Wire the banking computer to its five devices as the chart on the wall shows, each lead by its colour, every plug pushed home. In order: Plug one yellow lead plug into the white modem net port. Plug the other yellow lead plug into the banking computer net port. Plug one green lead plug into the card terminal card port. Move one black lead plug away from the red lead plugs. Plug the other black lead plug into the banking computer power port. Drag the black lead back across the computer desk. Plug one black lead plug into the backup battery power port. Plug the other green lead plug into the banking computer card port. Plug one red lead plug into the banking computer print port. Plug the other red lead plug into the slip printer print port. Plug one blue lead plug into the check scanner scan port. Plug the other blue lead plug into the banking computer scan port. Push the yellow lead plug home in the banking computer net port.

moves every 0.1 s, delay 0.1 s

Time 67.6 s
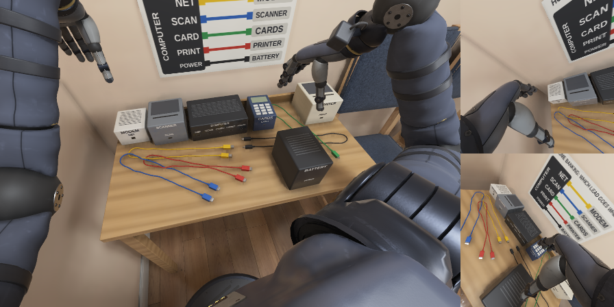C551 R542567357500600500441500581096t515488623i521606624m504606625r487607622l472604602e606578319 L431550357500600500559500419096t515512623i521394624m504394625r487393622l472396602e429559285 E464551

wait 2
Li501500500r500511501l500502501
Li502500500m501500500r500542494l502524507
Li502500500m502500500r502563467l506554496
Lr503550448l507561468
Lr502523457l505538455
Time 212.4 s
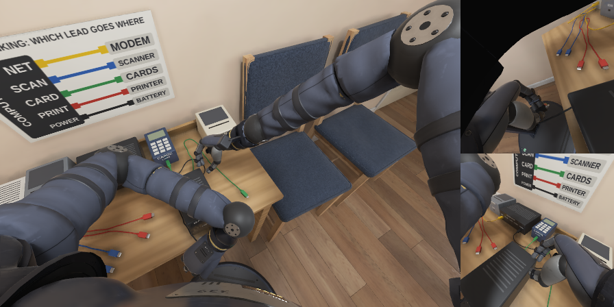C555 R481628336468589467426499568020t515529624i524564625m507565626r490540566l479539560e561527313 L479651277491599510574500568007t515464624i523441625m507442625r490457556l478458551e433597316 E509554

R483500493497479501500e477511502 L516499507500521500500e540474518
R482500493498478501500e477515502 L515500508500523500500e540474514
R480499492498478501500e478518502 L514500508500523500500e535481507
R480498493498479501500e480521502 L513500507500521500500
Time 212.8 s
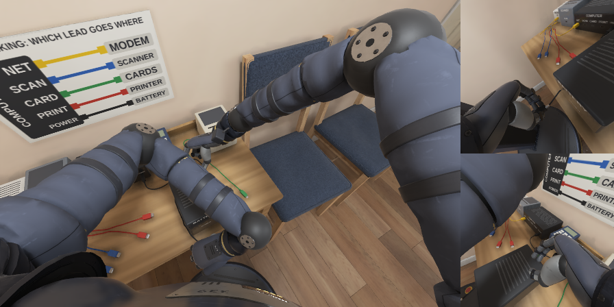C555 R473628332482587454407500537020t515529624i524564625m507565626r490540566l479539560e548530313 L485651281495599513593500536007t515464624i523441625m507441625r490457556l478458551e450586323 E509554

R483499494498481501500e481522501 L513500506500519500500t501477491m499511494
R488499496498486500500e485518500 L510500505500515500500
R492499497499492500500e492512500 L507501503500510500500
R496500498499496500500e495507500 L504501501500505499500
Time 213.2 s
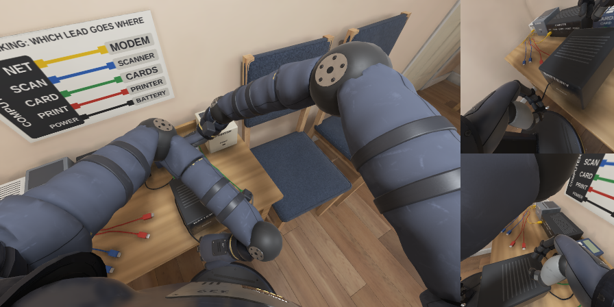C555 R467628329493585448401500513020t515529624i524564625m507565626r490540566l479539560e541539314 L490651284498599513599501512007t513464624i523442625m507440625r490457556l478458551e460582324 E509554

L501500500t504476490i498511496m499512494
L500499500500500500500
hold
hold
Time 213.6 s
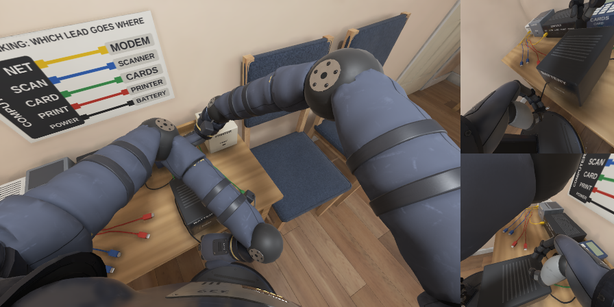C555 R466628329495585447400501510020t515529624i524564625m507565626r490540566l479539560e539541314 L491652284499599514600500508007t512464624i523443625m507440625r490457556l478458551e461582324 E509554

L500500500t505477491
hold
hold
hold
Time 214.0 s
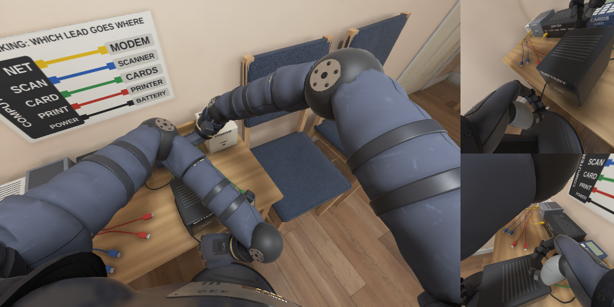C555 R466628329495585447401501510020t515529624i524564625m507565626r490540566l479539560e539540314 L491652284499599514600500508007t513464624i523443625m507441625r490457556l478458551e461582324 E509554

hold
R500504500 L500502501500496500500
R500510500e504511501 L498504503501490500500
R500515500e504517502 L497507506501483500500
R500517501e504518501 L496510508501477500500
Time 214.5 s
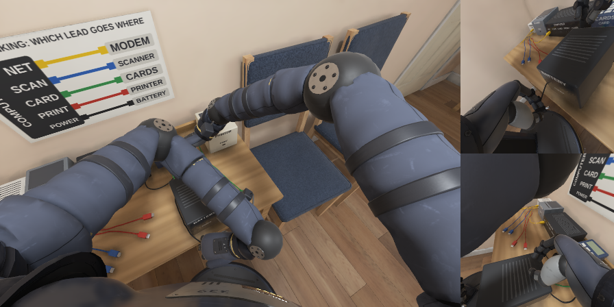C555 R466630329495585447400501510020t515529624i524564625m507565626r490540566l479539560e540543314 L491653285498599514599500515007t513464624i523443625m507441625r490457556l478458551e459583324 E509554

R500515499e504515501 L496511509501475500500t506477491
R500511499e504512500 L496512508501476500500
R501509499e504510500 L497510506501482500500
R502511499e502510500 L497508505500488500500
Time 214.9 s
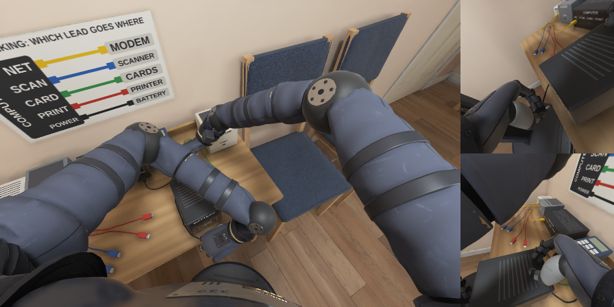C555 R466635329495584447401500510019t515529624i524564625m507563624r490540566l479539560e541549314 L489657289492599514587500549007t515464624i523442625m507441624r490457556l478458551e451586323 E509554

R503513499m499502502e501510500
R503514499m499503503e503509499 L500502502
Rm499504504 L500500501500500500500
Rt500503500i500499500m499504504l500500499 L500500502
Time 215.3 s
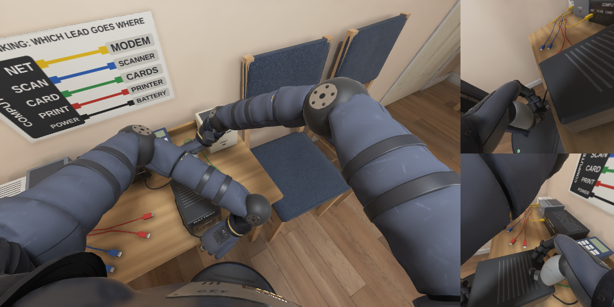C554 R465636329494585447401499510019t515529624i524564625m507561622r490540566l479539560e542552315 L488660290491599513582500558007t515464624i523442625m507442624r490457556l478458551e448587324 E509554

Rt501508498i500497499m499502502r500501498l500501498
Rt501513496i499494498m499499501r500500497l501500497
Rt501511497i499495499r500500497l501501497
Rt500505499m499499503r500500497
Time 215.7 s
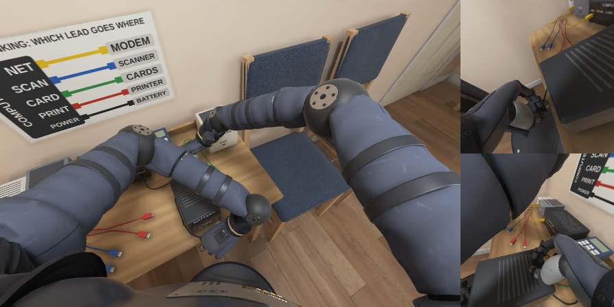C554 R465636329493585447401499510010t516536622i523561624m507562621r490541564l479539558e542552315 L488660290490599514581500558007t515464624i523442625m507442624r490457556l478458551e448587324 E509554

Rm499500503r500500497l501500498
Rt499488503i501506501m500504505r500500502l500499503 L501500503
Rt499488503m499505506r500500502l500499503
Ri501505501m499505507r500499503l500500502
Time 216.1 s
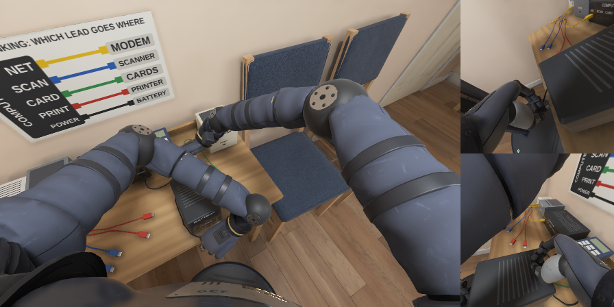C554 R465637329493585447401499510006t516539622i523560624m507561620r490540562l479539556e543552315 L488659291490599514581500558007t515464624i523442625m507442624r490457556l478458551e448587324 E509554

Rt499494502m499506508r500500502l500500501
Rt499496501l500500501 Lt503476490m498510495
Rm499507507 L499501503500501500500
R505514499500499498500t500501500m498508507r500500501 L497501506500504500500
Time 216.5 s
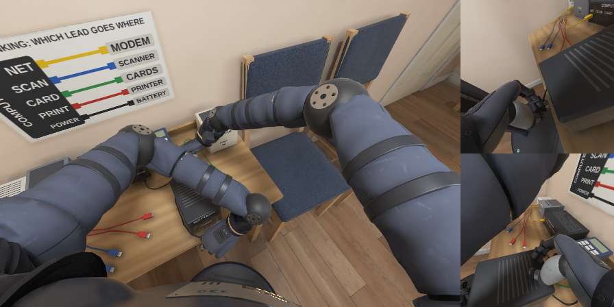C554 R465636330493585447401498510018t515529624i524564625m507561622r490540565l479539559e543552316 L488659291490599514581500558007t515464624i523442625m507442624r490457556l478458551e448587324 E509554

Rt500501500m498509507 L495500508500506500500
Rm498510507 L495500509500506500500
R504515499m497511507 L496501509500505500500
L496501508
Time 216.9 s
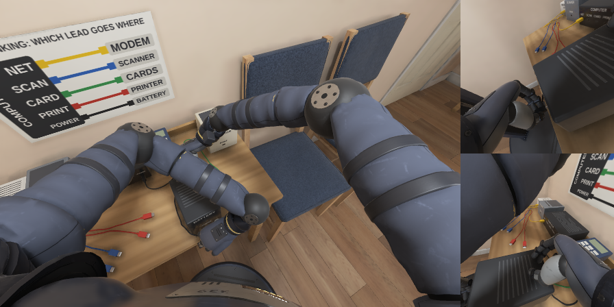C554 R465636330493585448401498510019t515529625i524564625m507561624r490540566l479539559e543552316 L486659293491599515586500552007t515464624i523442625m505442624r490457556l478458551e447585325 E509554

Rm497512507 L496500508
L496501509499499500500
Rm498513507 L498501508
Rm498514507 L498501506500499500500
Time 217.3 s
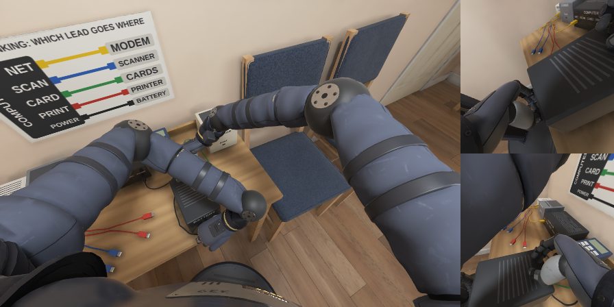C554 R465636330493585448401498510019t515529625i524564625m506561624r490540566l479539559e543552316 L485660296492599514586500550007t514464624i523442625m505441624r490457556l478458551e445584325 E509554

hold
Rm498515507
hold
Rm498516507
Rm498517507 L499501505t505471487i498515494m500513494
L498501507t506468485i498517493m500515493
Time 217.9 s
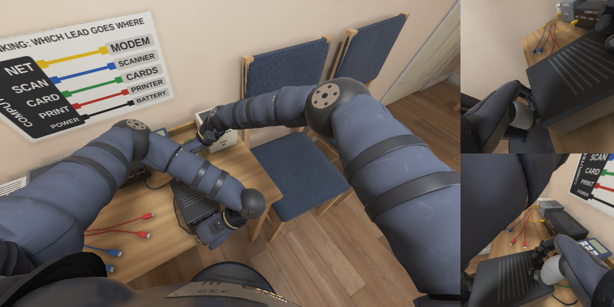C554 R465635330493585448401498510019t515529625i524564625m506562624r490540566l479539559e543552316 L485659296492599514586500551007t514464624i523442625m505441624r490457556l478458551e445584326 E509554

Rm498517507 L497501510500499500500t506467484
Rm498518507 L496502512501498500500
L496502513501498500500
L497502513
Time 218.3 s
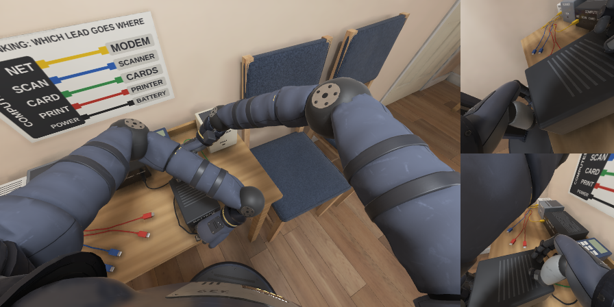C554 R465635330493585448401498510020t515529625i524564625m506563625r490540566l479539559e543552316 L484659298492599514585500552006t513463624i524442625m506441625r490457556l478458551e444584326 E509554

Rm499518507
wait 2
R501515499t500496500i500504500m498523506 L498501508t503483494i498509497m500508497
R501513499m498525506e500508500 L499501507t500501500i500501500m500501500
R500509499m498525505e502506500 L499501506t500501500i500499500m500499500
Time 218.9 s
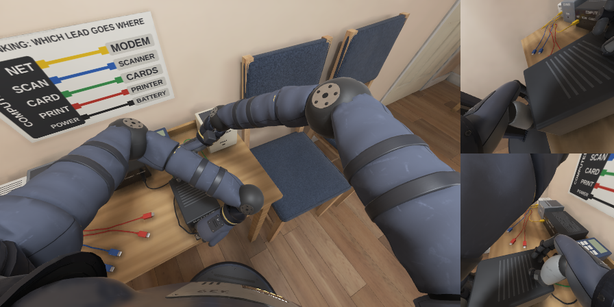C554 R465635330493585448401498510021t515529625i524565625m506564625r490540566l479539559e543552316 L484659298491599514585500553007t513463624i524442625m506441625r490457556l478458551e443583326 E509554

R499503499499500498500m497525505e502500500 L500501504t500503500i500497500m500498500
R499493500499501498500m498525505e504493501 L500501502t500503500i500496500m500497500
R501483500500502499500e513488503 L500500500t501505500i500496499m500496499r500501502l500501501
R513477500501506499500m501498499e529481503 Li501496499m500496499r501503503l501502505
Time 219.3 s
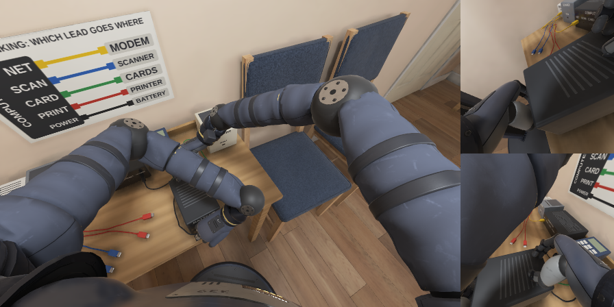C555 R466634329494585448401499510031t515526625i524568625m505575628r490540566l479539559e545551316 L484659298491599514585500553012t513466624i524439626m506438625r490457556l478458551e444583325 E509554

R529475500502512499500m502482496e548474501 L501498499t502503500i501495500m500498500r500502506l500501503
R544479500504518499500m502481496 L502492498m500501501r500501504l501501505
R553485500505522499500m501488497 L502486497r500500503l501501504
R557489500505524498500 L503480495500497500500r500500502
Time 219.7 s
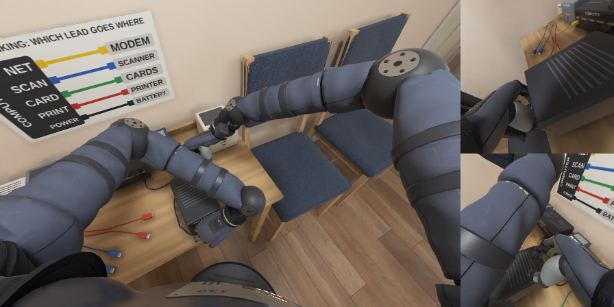C555 R475625329488586451403500524032t515525625i524568625m506577627r490540566l479539559e565539315 L485659297491599514585500553020t514470624i524435625m506434625r490460561l478460555e445583325 E509554

R558490500504525497500m500498499 L504475493500492500500i500501501r500500502l500501502
R559491499504525497500 L506474492500485500500i500502500r500500502l500500502e497491504
R556491499504523497500 L507477492500480500500r500500502e498485506
R541494500502517497500 L506485493499483500500r500500502e498487505
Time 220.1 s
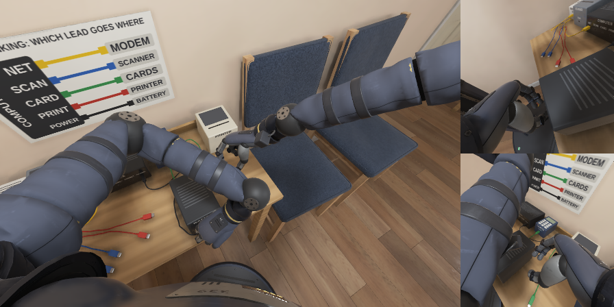C555 R503620330474591467422500562028t515525625i524568625m506569625r490540566l479539559e589524306 L487647294490599513578499563020t515471624i524435626m506436626r490460564l479461559e444579326 E509554

R524497500501511497500 L504492496499488500500
R516498500501507498500 L502495498499490500500
R515497501501507498500 L501496498500491500500
R517497501501507498500 L502495498500491500500
